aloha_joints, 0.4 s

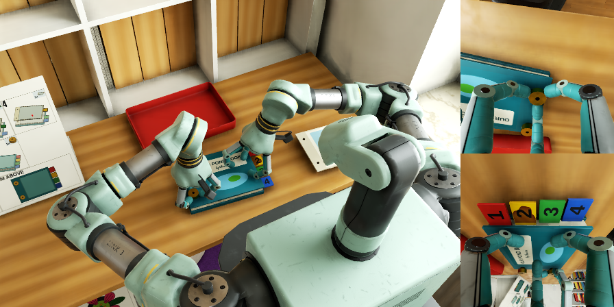R joints 69 35 -74 113 -128 90 85, 458 -49 40, 6 40 -91, -80 56 20, 46, tips 0 -31 133, 27 15 133, -27 15 133. L joints 70 28 -73 114 -150 130 160, 431 99 39, 0 0 -100, -58 81 0, 25, tips 0 21 132, 17 -10 131, -18 -10 132. Torso joints 280. Base. Camera -170 299 977, 56 -28 -78, -45 -89 0
[1.225, 0.494, -1.277, 1.990, -2.626, 2.264, 2.800, 0.18, 0.000, 0.021, 0.132, 0.017, -0.010, 0.131, -0.018, -0.010, 0.132, 1.207, 0.607, -1.299, 1.967, -2.239, 1.572, 1.479, 0.32, 0.000, -0.031, 0.133, 0.027, 0.015, 0.133, -0.027, 0.015, 0.133, 0.280, 0.000, 0.000, 0.000]

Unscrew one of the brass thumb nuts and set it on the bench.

[1.356, 0.519, -1.452, 1.988, -2.419, 2.031, 1.976, 0.23, 0.000, 0.025, 0.132, 0.021, -0.012, 0.131, -0.020, -0.012, 0.132, 1.197, 0.607, -1.300, 1.961, -2.236, 1.565, 1.476, 0.34, 0.000, -0.033, 0.135, 0.028, 0.016, 0.133, -0.027, 0.016, 0.132, 0.280, 0.000, 0.000, 0.000]
